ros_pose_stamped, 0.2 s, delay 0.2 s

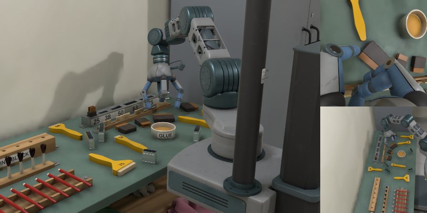R 538 -246 53, -33 27 -91, 63 77 0, 88, tips 0 -53 158, -15 0 128, 0 54 157, 23 0 97. Base. Camera -534 1012 615, 62 -72 -33, -75 -66 2
pose: {position: {x: 0.5383, y: -0.2462, z: 0.0534}, orientation: {x: -0.329, y: -0.919, z: -0.073, w: 0.203}}
gripper: {position: 0.0880}
thumb: {thumb_x: 0.0000, thumb_y: -0.0534, thumb_z: 0.1575}
index: {index_x: -0.0150, index_y: 0.0000, index_z: 0.1283}
middle: {middle_x: 0.0000, middle_y: 0.0536, middle_z: 0.1575}
ring: {ring_x: 0.0229, ring_y: 0.0000, ring_z: 0.0967}
base: {forward: 0.0000, left: 0.0000, turn_left: 0.000}

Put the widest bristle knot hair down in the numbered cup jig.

pose: {position: {x: 0.5402, y: -0.2467, z: 0.0441}, orientation: {x: -0.328, y: -0.920, z: -0.073, w: 0.204}}
index: {index_x: -0.0184, index_y: 0.0000, index_z: 0.1250}
middle: {middle_x: 0.0000, middle_y: 0.0539, middle_z: 0.1583}
ring: {ring_x: 0.0236, ring_y: 0.0000, ring_z: 0.0985}
base: {forward: 0.0001, left: 0.0000, turn_left: 0.000}
